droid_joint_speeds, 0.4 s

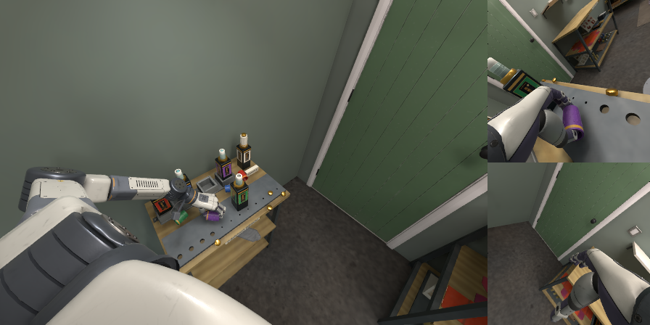R joints -1 142 -33 122 -32 7 163, 428 -456 392, 0 0 -100, 100 0 0, 96, tips 15 -12 123, 21 106 124, 4 106 125, -13 107 122, -28 104 102. L joints 7 73 -51 92 136 -28 -96, 385 368 48, 8 -12 -99, -54 83 -15, 36, tips 14 -24 123, 24 -75 126, 7 -76 125, -10 -43 56, -22 -41 51. Torso joints 850. Base. Head 32 44. Camera 120 44 765, 61 38 -69, 53 -85 0

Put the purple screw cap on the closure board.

[0.00, 0.00, 0.00, 0.00, 0.00, 0.00, 0.00, 0.00, 0.000, 0.000, 0.000, 0.000, 0.000, 0.000, 0.000, 0.000, 0.000, 0.000, 0.000, 0.000, 0.000, 0.000, 0.000, 0.00, -0.02, 0.00, -0.02, 0.00, -0.01, -0.01, 0.77, -0.001, 0.015, 0.004, 0.004, -0.016, 0.003, 0.000, -0.013, 0.005, 0.000, 0.000, 0.000, 0.000, 0.000, 0.000, 0.000, 0.000, 0.000, 0.000, 0.00, 0.00]
